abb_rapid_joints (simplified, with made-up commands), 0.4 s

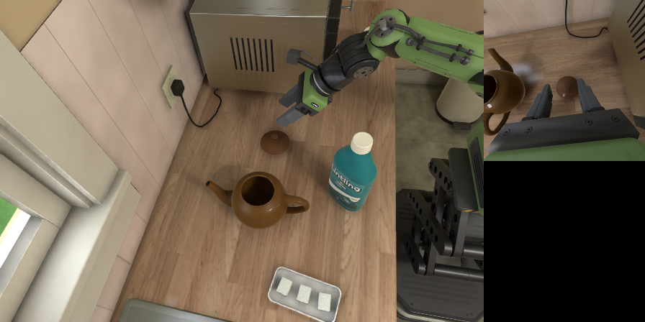R joints 67 48 -63 81 -50 10 -158, -6 -593 1020, 2 -64 -77, -100 -3 0, 50. Torso joints 179. Camera 523 -518 1653, -50 -20 -84, -19 97 -12
MoveAbsJ [66.8,48.0,-63.0,81.5,-50.0,9.7,-157.6], v10, fine, tool0;
g_MoveTo 49.6;
Set_torso [178.6];

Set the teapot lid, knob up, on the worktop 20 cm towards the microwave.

Stop;
